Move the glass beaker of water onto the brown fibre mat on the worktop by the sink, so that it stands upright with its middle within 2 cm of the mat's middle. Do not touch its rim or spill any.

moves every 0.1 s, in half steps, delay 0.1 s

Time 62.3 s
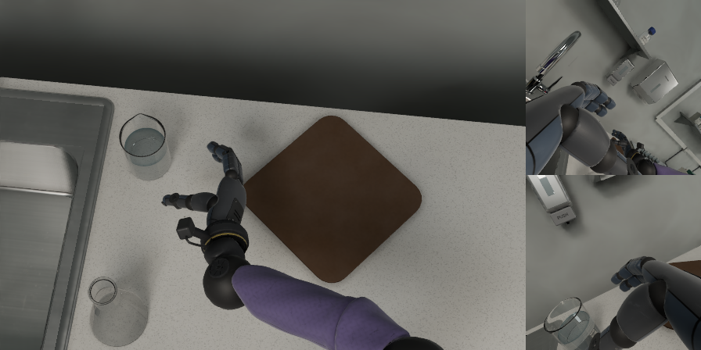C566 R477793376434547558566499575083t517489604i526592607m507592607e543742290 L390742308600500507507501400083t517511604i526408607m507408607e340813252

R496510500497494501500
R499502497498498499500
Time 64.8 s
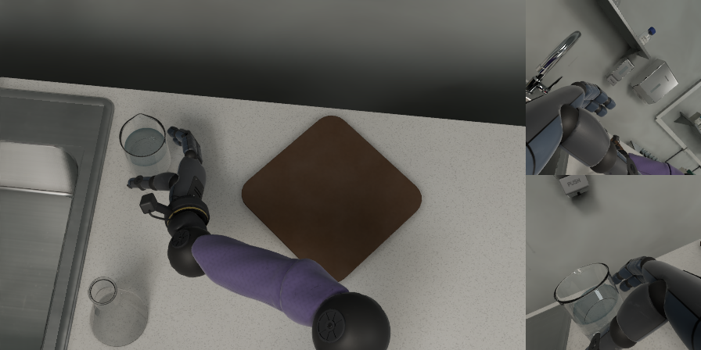C566 R460809391432549555562500578083t517489604i526592607m507592607e527754307 L390742308600500507507501400083t517511604i526408607m507408607e340812252

R493500503t500510503i500492501m500495501
Rt500499500i500499500m500499500
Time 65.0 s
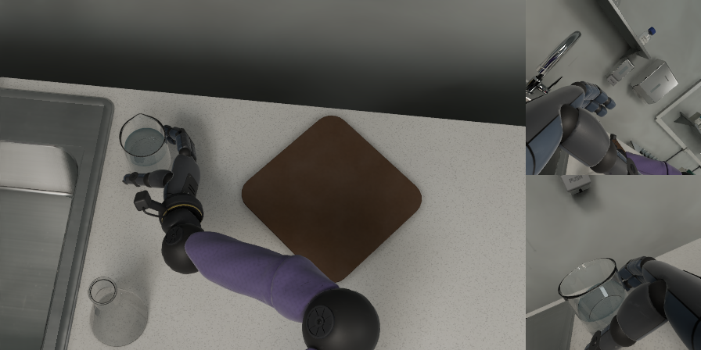C566 R459810392432548555562500578082t517492605i526590607m507590607e524755308 L390742308600500507507501400083t517511604i526408607m507408607e340812252

Ri500501500m500501500
Rt500499499i500498499m500498499
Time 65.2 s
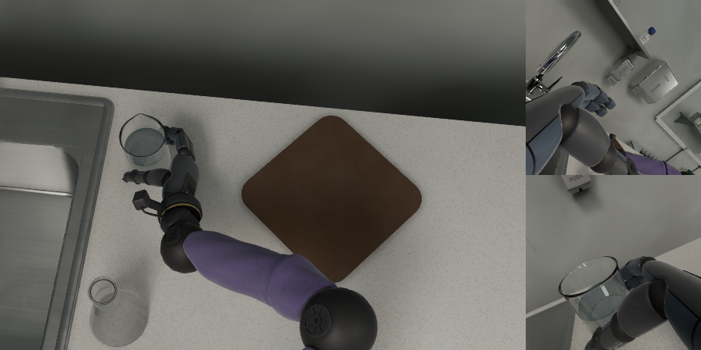C566 R458810392432548555562500578075t517496606i526587607m507587607e524755308 L390742308600500507507501400083t517511604i526408607m507408607e340812252

Rt500510500i500489500m500489500
Rt500511500i500489500m500489500
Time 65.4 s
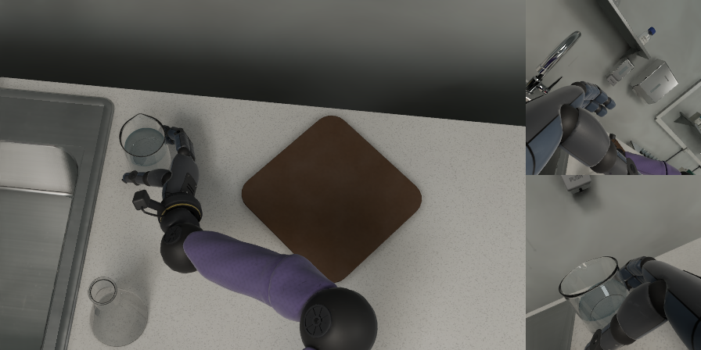C566 R458810392432548555562500578079t517493606i526588607m507588607e524755308 L390742308600500507507501400083t517511604i526408607m507408607e340812252

Ri500501500m500494500
Rt500505501i500497500m500499500
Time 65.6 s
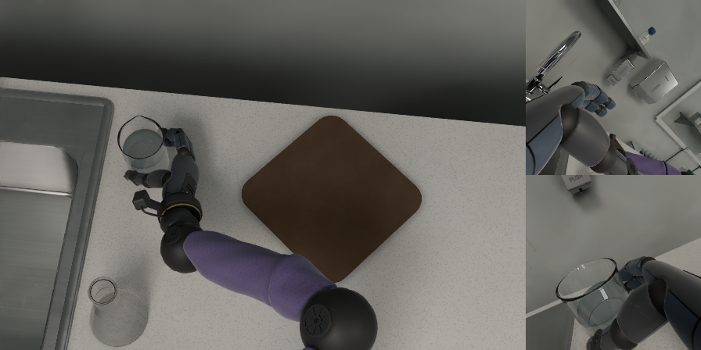C566 R458810392432548555562500578064t517500606i526580607m507580607e524755308 L390742308600500507507501400083t517511604i526408607m507408607e340813252

Rt501518501i500488500m500495500
Rt502529499i500478498m500488500
